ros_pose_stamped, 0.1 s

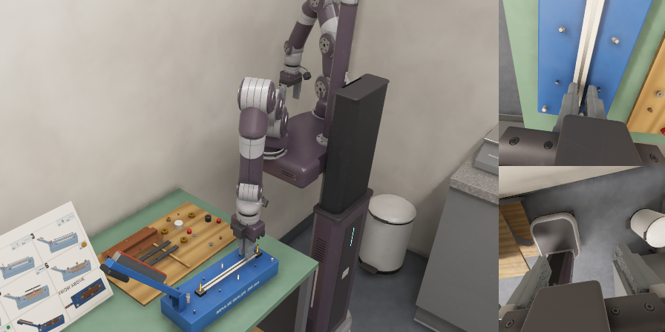R 302 -278 253, 0 0 -100, 0 -100 0, 94. L -71 443 98, 0 0 -100, 100 -6 0, 13. Base. Camera -810 1409 1127, 52 -68 -51, -77 -63 5
right_pose: {position: {x: 0.3025, y: -0.2783, z: 0.2529}, orientation: {x: 1.000, y: 0.000, z: 0.000, w: 0.000}}
right_gripper: {position: 0.0940}
left_pose: {position: {x: -0.0714, y: 0.4431, z: 0.0978}, orientation: {x: -0.728, y: -0.685, z: 0.001, w: 0.000}}
left_gripper: {position: 0.0132}
base: {forward: 0.0000, left: 0.0000, turn_left: 0.000}

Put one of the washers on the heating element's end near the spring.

right_pose: {position: {x: 0.3025, y: -0.2788, z: 0.2527}, orientation: {x: 1.000, y: 0.000, z: -0.001, w: 0.000}}
left_pose: {position: {x: -0.0365, y: 0.4364, z: 0.1028}, orientation: {x: -0.729, y: -0.685, z: 0.002, w: -0.001}}
base: {forward: 0.0001, left: 0.0000, turn_left: 0.000}
